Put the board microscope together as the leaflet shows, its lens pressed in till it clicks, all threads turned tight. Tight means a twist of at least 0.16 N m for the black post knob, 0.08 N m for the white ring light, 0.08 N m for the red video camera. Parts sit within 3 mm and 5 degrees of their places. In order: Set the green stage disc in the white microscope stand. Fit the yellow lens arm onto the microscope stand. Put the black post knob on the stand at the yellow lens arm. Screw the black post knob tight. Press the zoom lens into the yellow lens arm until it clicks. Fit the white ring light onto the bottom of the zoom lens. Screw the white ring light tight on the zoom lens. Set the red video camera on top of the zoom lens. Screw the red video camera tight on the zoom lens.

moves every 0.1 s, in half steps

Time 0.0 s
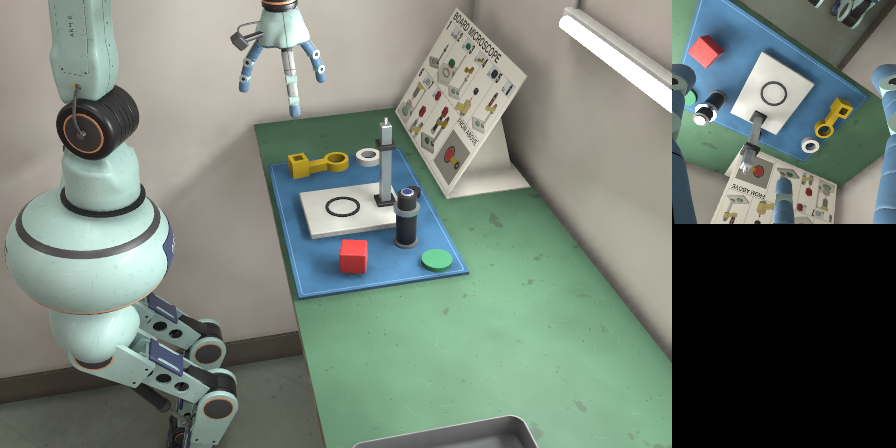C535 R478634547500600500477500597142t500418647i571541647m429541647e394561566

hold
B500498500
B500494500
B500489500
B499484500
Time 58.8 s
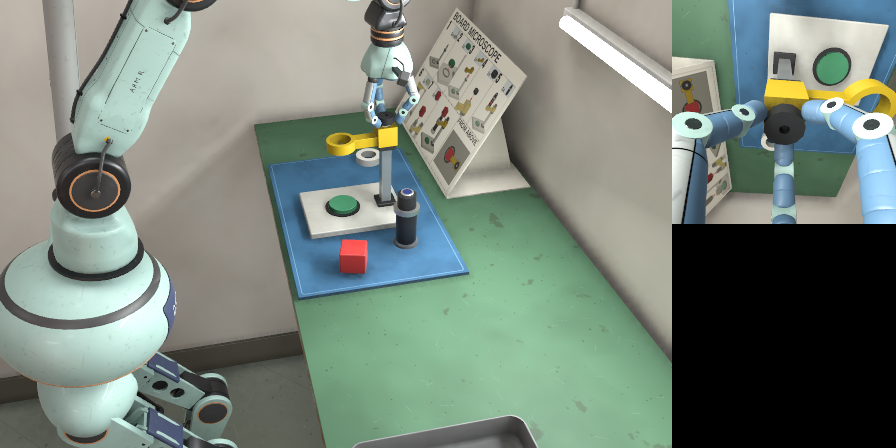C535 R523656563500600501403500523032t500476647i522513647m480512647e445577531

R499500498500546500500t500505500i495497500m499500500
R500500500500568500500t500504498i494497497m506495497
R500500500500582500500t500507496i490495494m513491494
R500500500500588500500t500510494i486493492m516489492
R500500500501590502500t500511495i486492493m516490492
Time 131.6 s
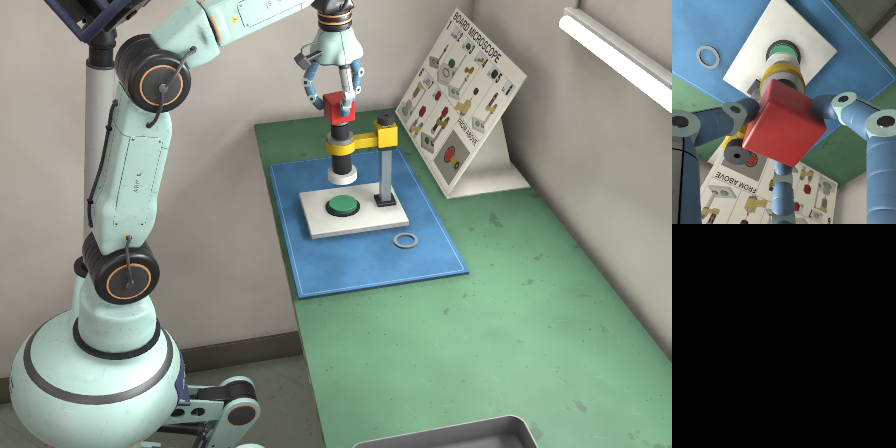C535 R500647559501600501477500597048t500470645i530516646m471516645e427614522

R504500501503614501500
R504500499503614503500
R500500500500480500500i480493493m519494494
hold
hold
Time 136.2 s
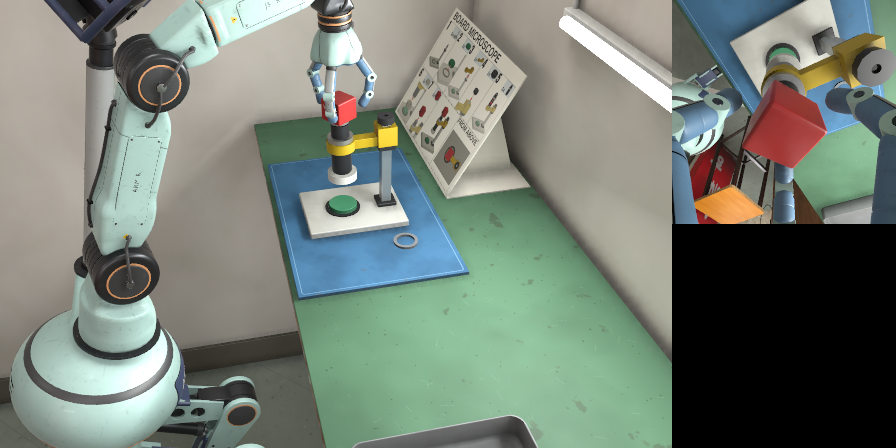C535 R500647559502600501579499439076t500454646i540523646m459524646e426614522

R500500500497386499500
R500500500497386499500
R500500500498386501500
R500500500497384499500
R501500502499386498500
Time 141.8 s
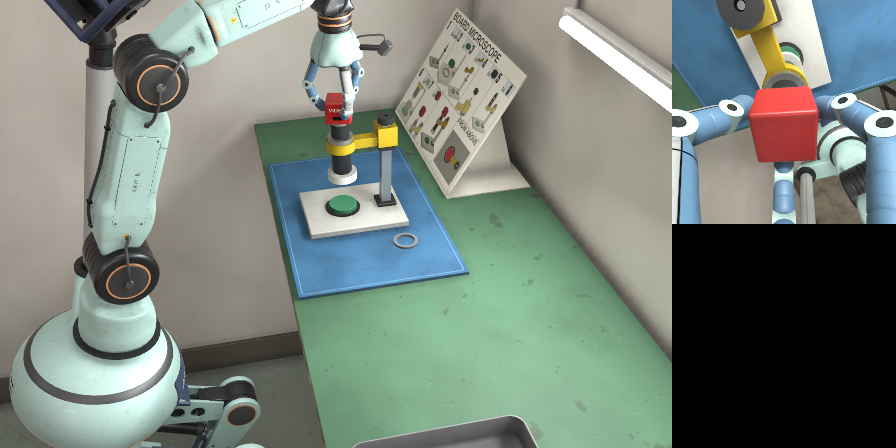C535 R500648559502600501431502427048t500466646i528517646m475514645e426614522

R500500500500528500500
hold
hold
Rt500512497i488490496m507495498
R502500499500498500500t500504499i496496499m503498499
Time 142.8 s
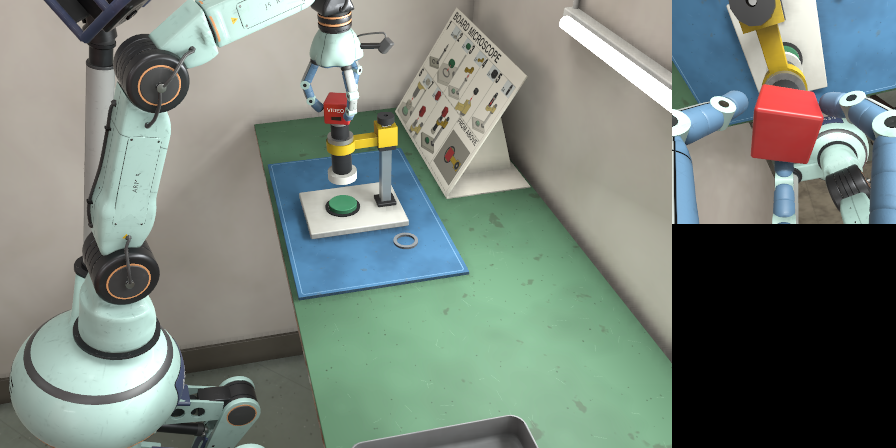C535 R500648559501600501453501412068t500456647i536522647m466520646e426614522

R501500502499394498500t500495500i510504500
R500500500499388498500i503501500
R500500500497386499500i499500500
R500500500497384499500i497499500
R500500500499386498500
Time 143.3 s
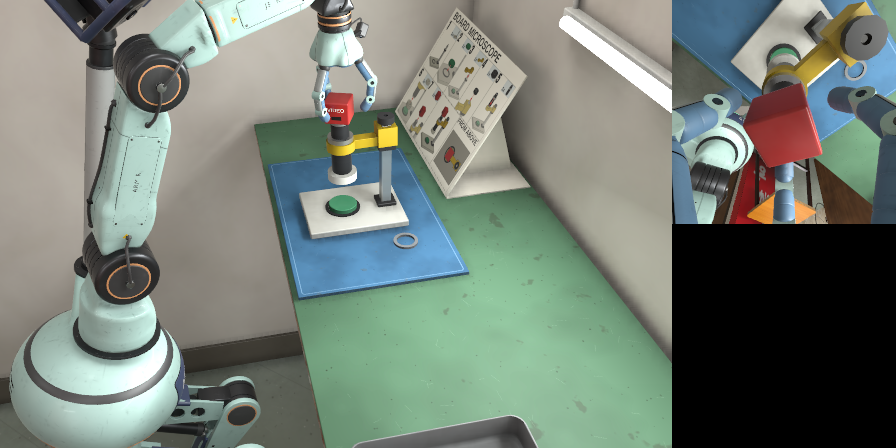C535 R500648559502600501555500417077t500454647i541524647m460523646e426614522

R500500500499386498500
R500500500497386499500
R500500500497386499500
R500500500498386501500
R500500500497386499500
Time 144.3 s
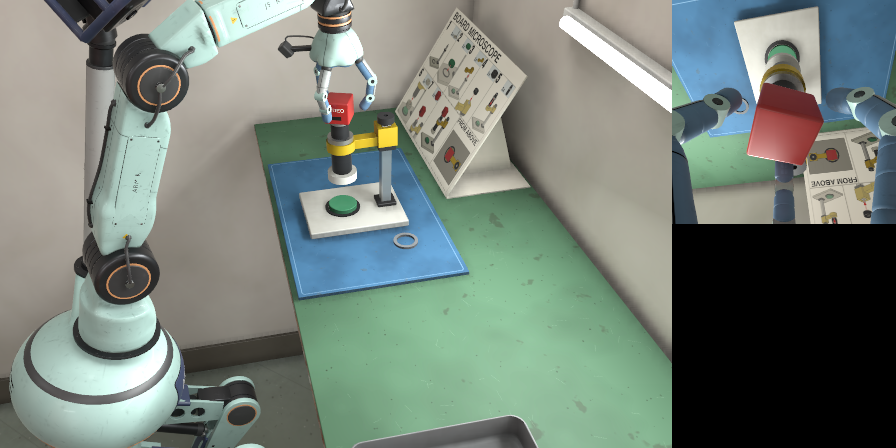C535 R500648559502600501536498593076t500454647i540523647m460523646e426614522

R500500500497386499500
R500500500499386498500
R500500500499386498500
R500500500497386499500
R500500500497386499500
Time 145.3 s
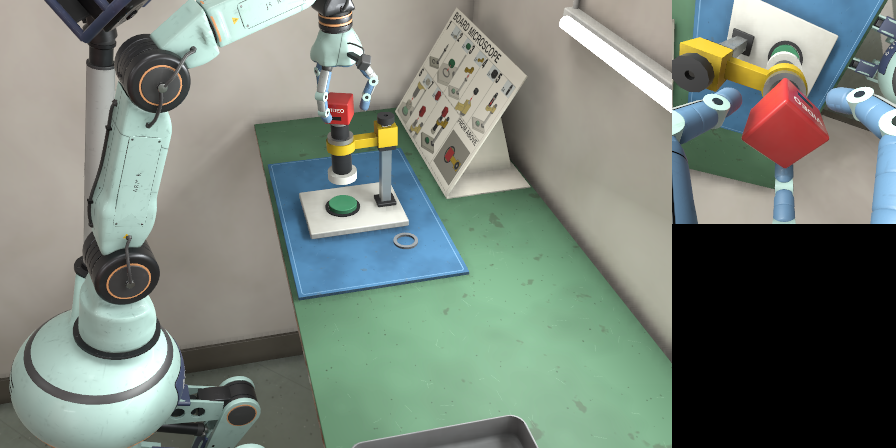C535 R500648559501600501400501496076t500454647i540523647m460523646e427614522

R500500500500472500500
R500500500500490500500
hold
hold
R500500500500502500500t500506500i495497500m505497500
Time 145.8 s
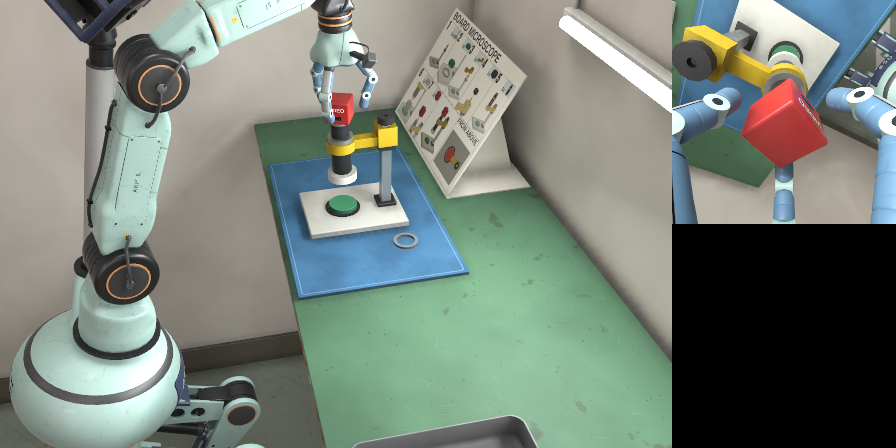C535 R500648559501600501401502483076t500454647i540523647m460523646e426614522

R500500500t500512500i490494500m510494500
R500500500500504500500t500512500i490494500m510494500
R500500500500508500500t500512500i489494500m510494500
R500500500500520500500t500501499i499499499m502499499
R499500498500536500500t500503498i496497498m507496498
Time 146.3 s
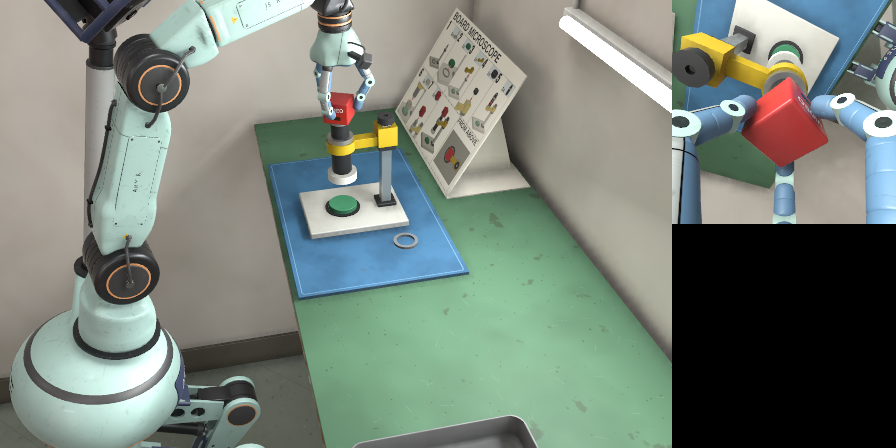C535 R500648559502600501400502495054t500466647i529517646m468520647e426614522

R499500498503556501500t500508497i490494496m513491495
R502500499503578501500t500512496i486492495m517489494
R502500499501596502500m515490495
R500500500501606502500t500513496i487492495m516488494
R500500500501610502500
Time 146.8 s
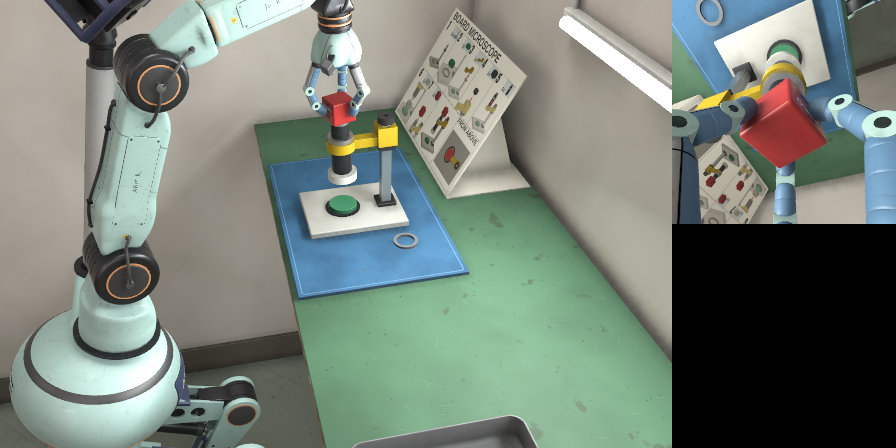C535 R500648559502600501430500571049t500468646i526515645m470519646e426614522

R500500500501610502500
R500500500501610502500
R500500500503610501500
R500500500503610501500
R500500500501610502500m514487494
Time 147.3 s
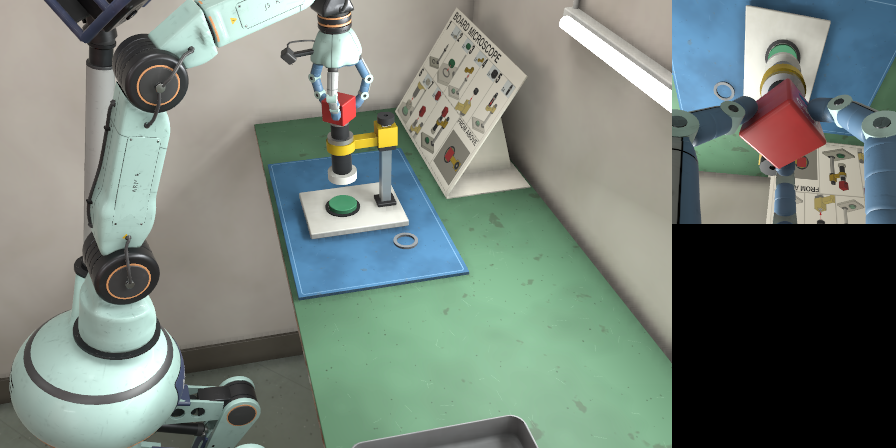C535 R500648559502600501527498596049t500467646i526515645m471519646e426614522

R500500500501612502500
R500500500503612501500
R500500500503612501500
R500500500503612501500
R498500501503612501500
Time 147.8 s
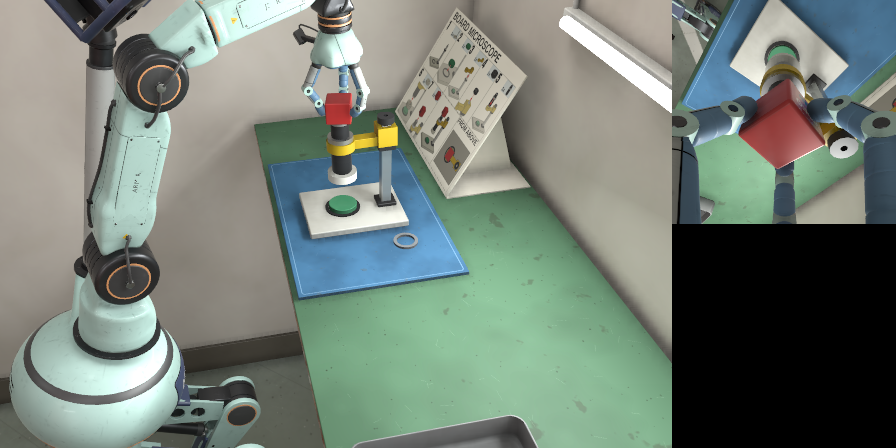C535 R501648559502600501594498533049t500467646i525515645m470518646e426614522

R498500501503612501500
R498500501503612501500
R498500501503610501500i490491495m514486494
R499500503503610501500
R499500503503610503500
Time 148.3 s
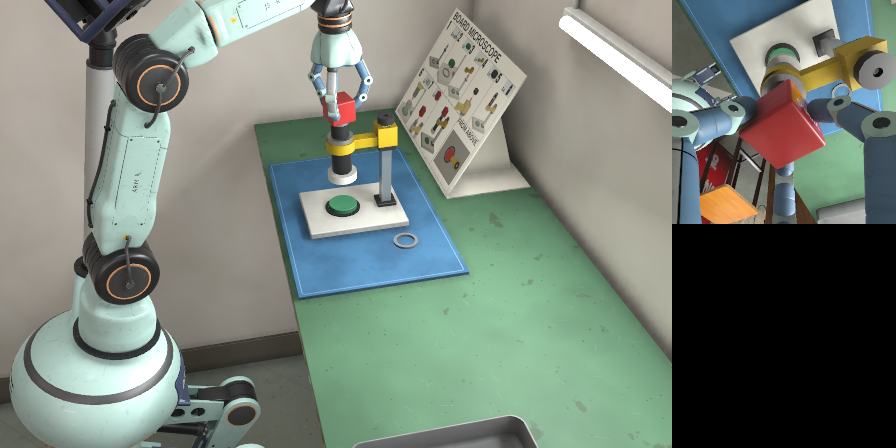C535 R500648559502600501568499426049t500467646i525515645m470518646e426614522

R499500503503610503500
R500500500501610502500
R500500500501610502500
R499500503503610501500
R501500502502610499500
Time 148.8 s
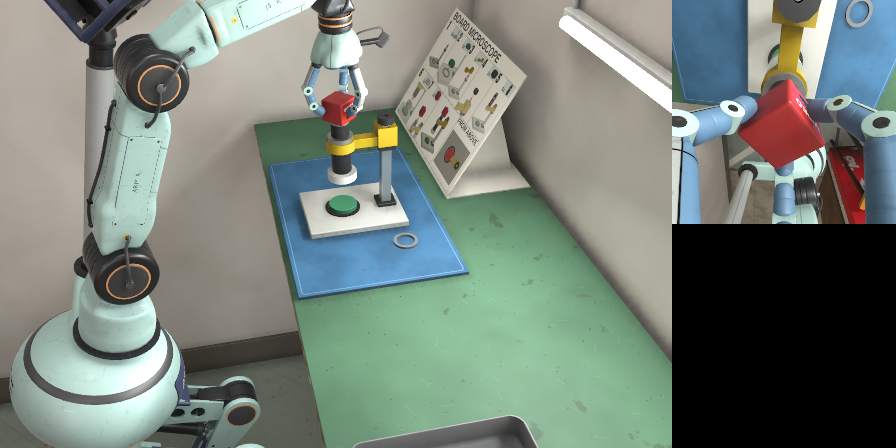C535 R500648559501600501469502405048t500467646i525515645m470517646e426614522

R501500502500606500500
R501500502501584502500
R501500502501556502500
R502500499500528500500
R502500499500508500500
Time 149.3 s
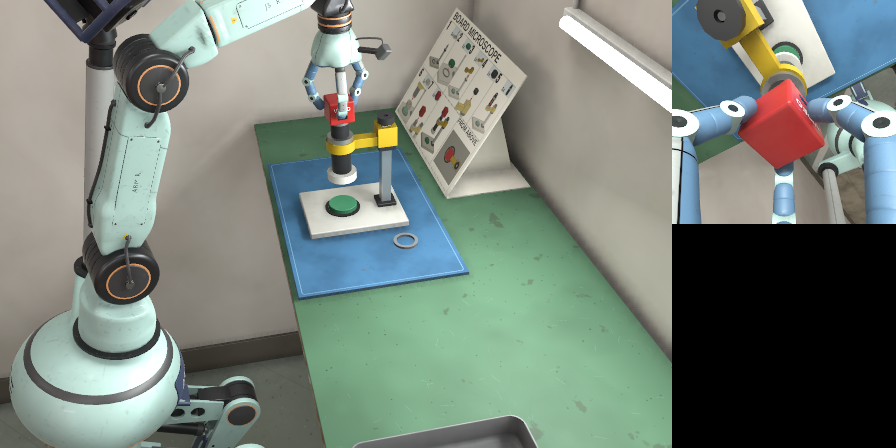C535 R500648559501600501423502437048t500467646i525515645m470517646e426614522

Rt500514496i491491496m514486495
hold
Rt500510497i493493497m511490496
Rt500504499i498498499m504496499
R501500502500498500500t500499500i501501500m499500500
R501500502500492500500t500497500i503501500m497501500
R500502500500484500500t500495500i504502500m496502500
R500502500499462498500t500488500i513507501m490505500
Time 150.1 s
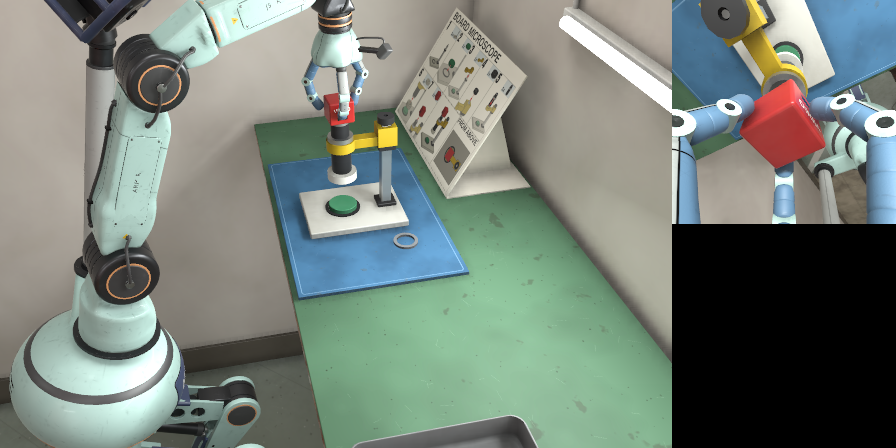C535 R500648559501600501427502432055t500464646i528516645m467519646e426614522

R500500500499436498500
R500500500499412498500t500494500m495503500
R502500499497398499500m499501500
R500500500497390499500
R500500500499390498500
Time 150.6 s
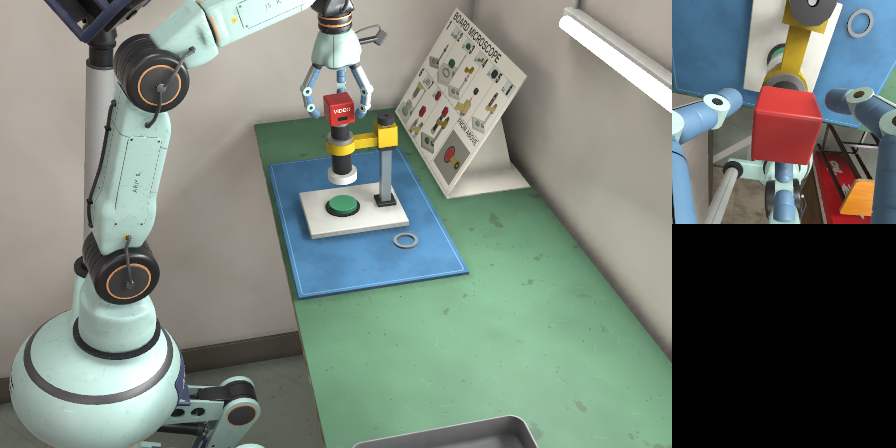C535 R500648559502600501491501400076t500454646i539523646m460523646e426614522

R500500500499390498500
R500500500497390499500
R500500500497390499500
R500500500497390499500
R500500500500390500500
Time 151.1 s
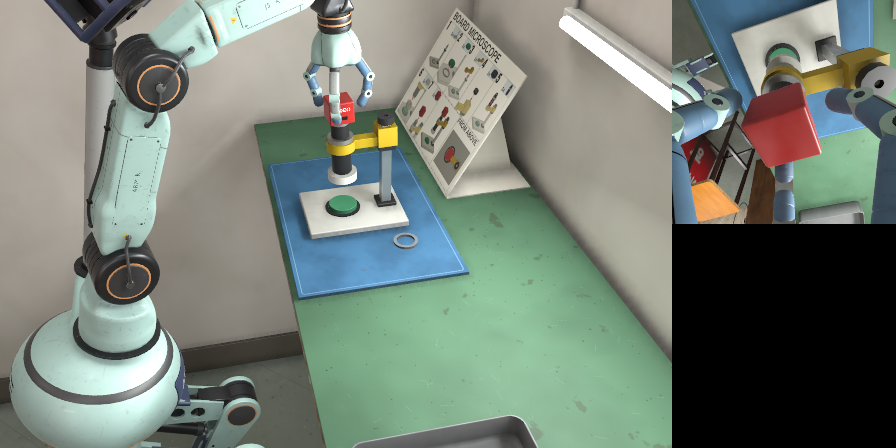C535 R500648559502600501582499443076t500454646i539523646m460523646e426614522

R500500500500394500500
R500500500497416499500
R500500500497446499500
R500500500500472500500
hold
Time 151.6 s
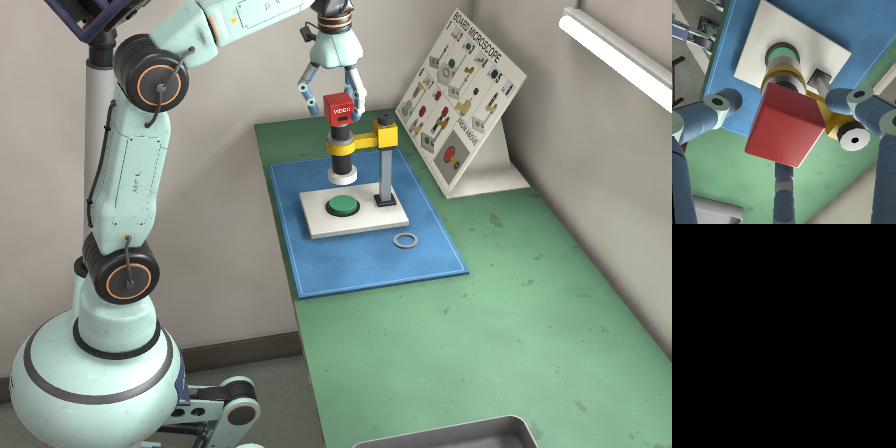C535 R500648559502600501599498516076t500454646i539523646m460523646e426614522

hold
hold
Rt500512500i490494500m510494500
hold
R500500500500504500500t500512500i490494500m510494500
R500500500500508500500t500510500i497498500m510494500
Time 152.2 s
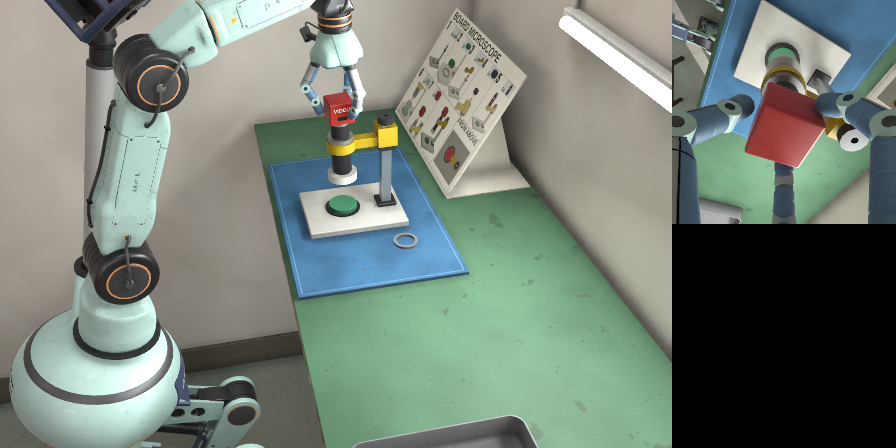C535 R500648559502600501599498515056t500466646i532518647m469518647e426614522

R500500500500520500500t500502499i495498499m503498499
R500500500500534500500t500505497i487493496m510494496
R500500500501556502500t500511495i479489492m517490492
R499500498501578502500t500513495i478488492m519490492
R499500498503594501500i480490493
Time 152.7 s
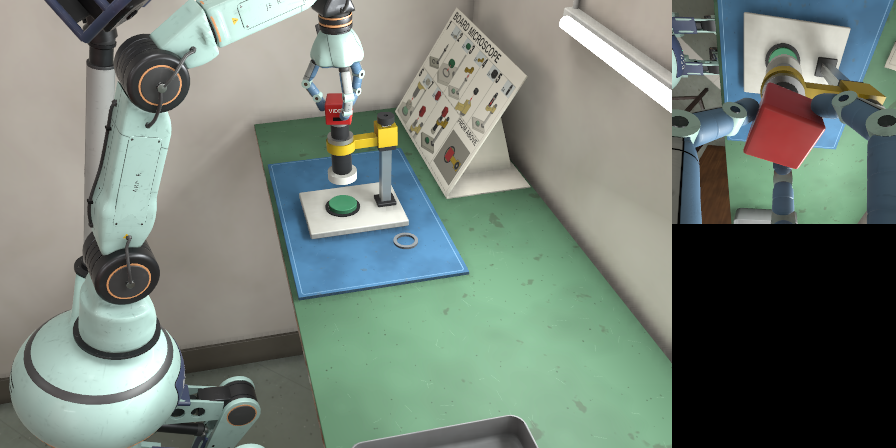C535 R501648559501600501596499472048t500470645i530515646m471515646e426614522

R499498498502604499500i480491493
R500498500501608502500i480492493
R498498501501600502500i480493493
R498498501501574502500
R498498501500546500500
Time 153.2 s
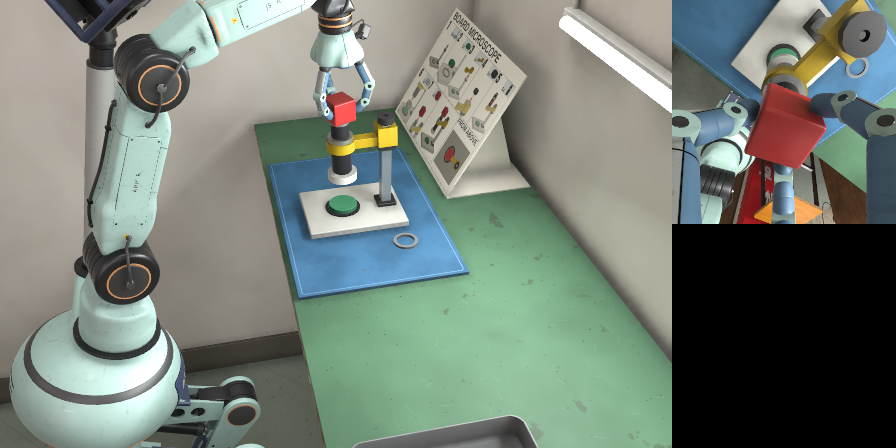C535 R500648559501600501538500407048t500470645i530515646m472516646e426614522

R500498500500534500500
R497498499502532499500
R499498498503530501500
R500498500501528502500i479494493
R498498501500522500500
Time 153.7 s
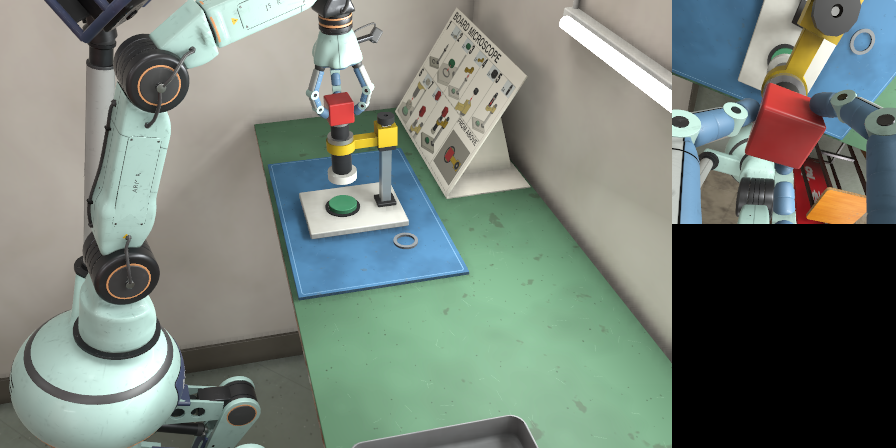C535 R501648559501600501509501400048t500470645i530514646m472516646e426614522

R500500500500490500500
Ri478495493m518489493
hold
Rt500510497i481493493m520492492
hold
R497500499500504500500
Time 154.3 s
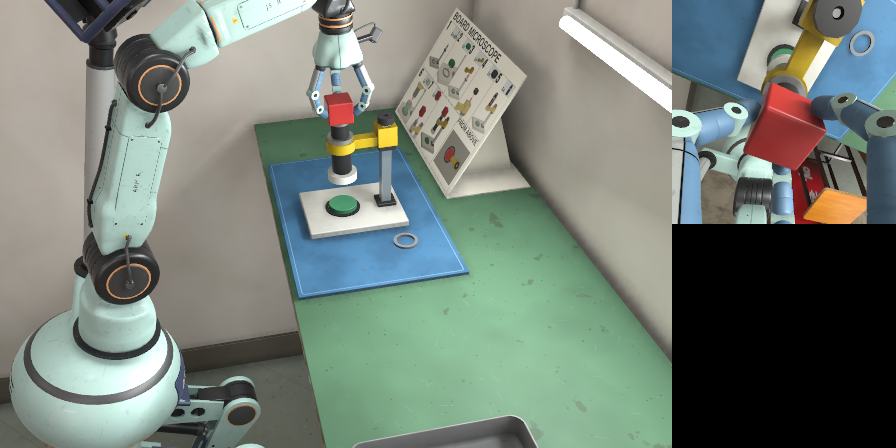C535 R501648559501600501513501401048t500471645i529516646m470515646e426614522

R497500499500508500500
R498500501500510500500
R500500500500510500500
hold
R499500498501504502500
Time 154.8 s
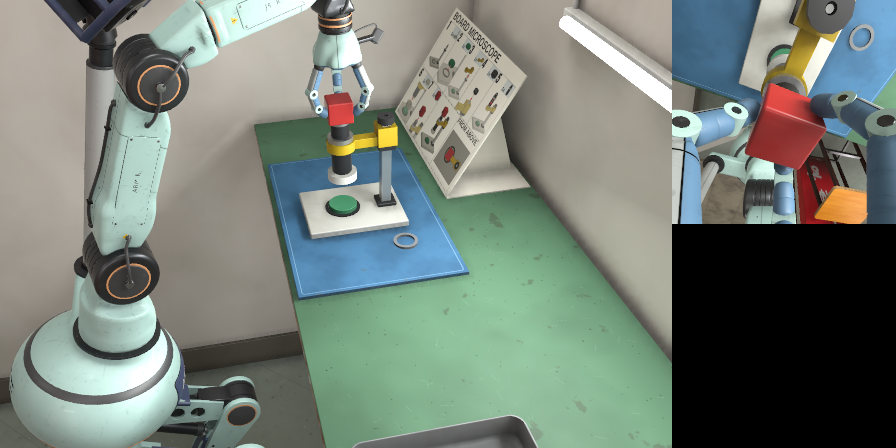C535 R501648559502600501506501400048t500471645i530515646m471516646e426614522

Ri479495492
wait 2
Rt500506498i488497497m511494496
Rt500501500i499500500m501499500
Rt500498500i501501500m498501500
Rt500496500i503502500m497502500
R500500500t500490500i507506500m492505500
Rt500480501i515512501m486509501
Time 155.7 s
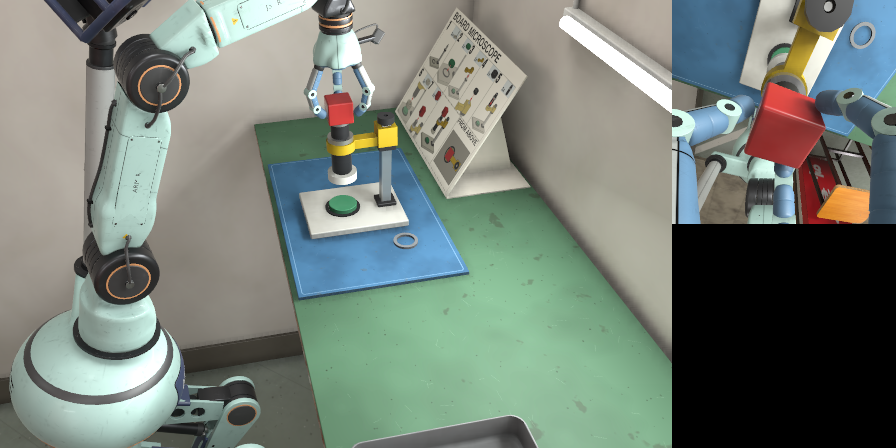C535 R501648559501600501505501400062t500462646i536518646m466519646e426614522

Rt500484501i511509501m488507501
Ri506505500
hold
hold
R500498500
R500492500
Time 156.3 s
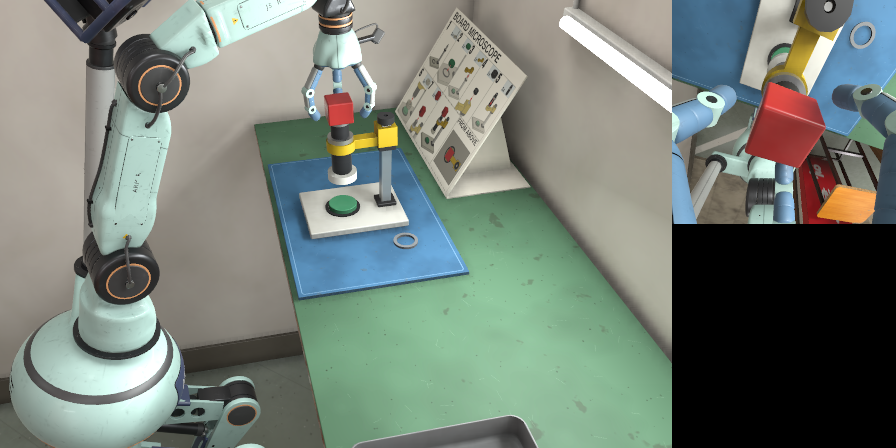C535 R500648559501600501505501400085t500449646i545525646m456525647e426614522

R500482500
R498472501
R492462496
R481458491
R466462485
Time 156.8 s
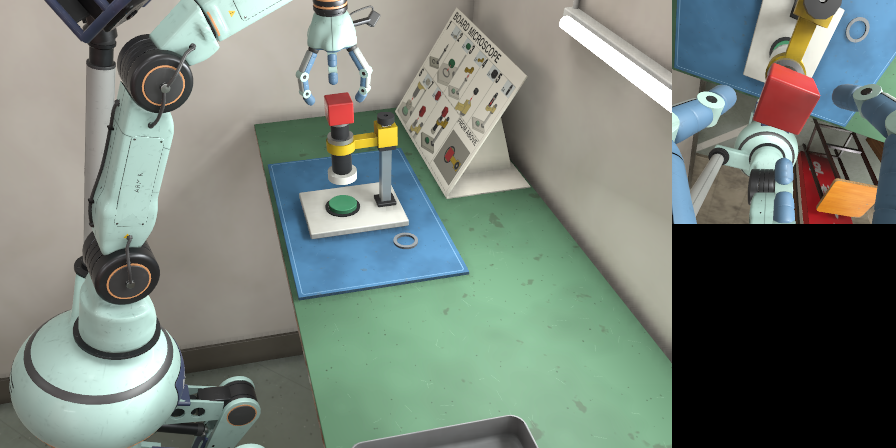C535 R498640558501600501505501400086t500449646i545525646m456525647e427615523

R449468478
R442476474
R442482474500500500500
R454490481
R469494489
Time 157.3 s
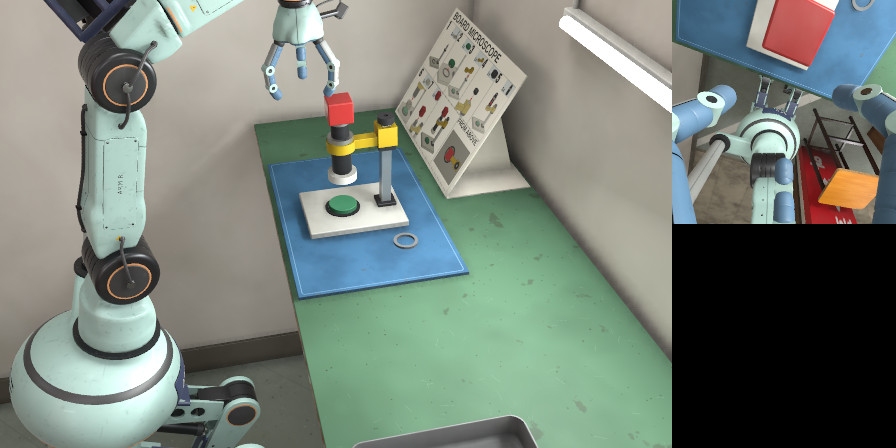C535 R484634551502600501505501400086t500449646i545525646m456525647e415611516

R483496493
hold
R500500500
hold
hold
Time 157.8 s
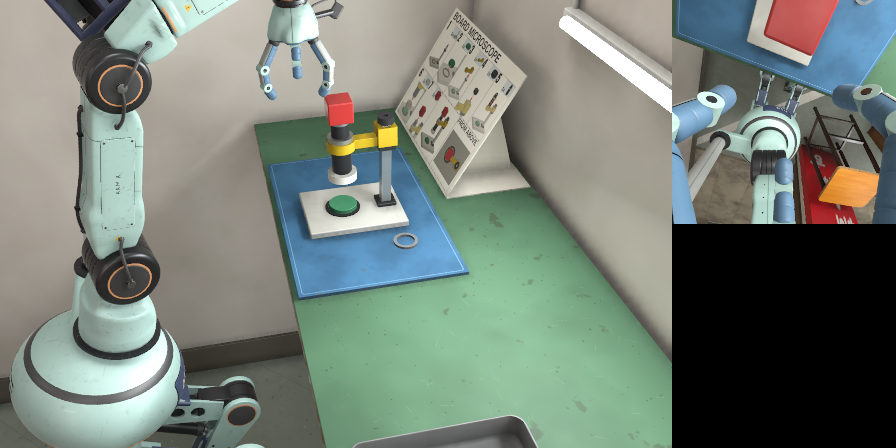C535 R482633551501600501505501400086t500449646i545525646m456525647e413611515

hold
hold
hold
hold
hold
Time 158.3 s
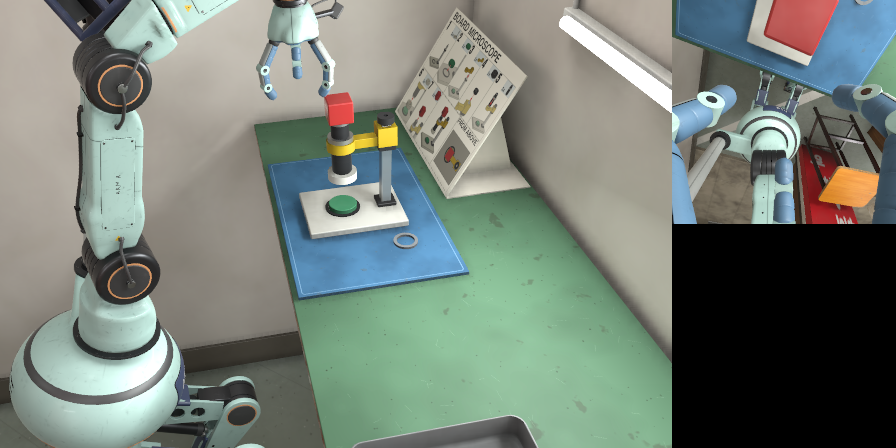C535 R482633551501600501505501400086t500449646i545525646m456525647e413611515

done
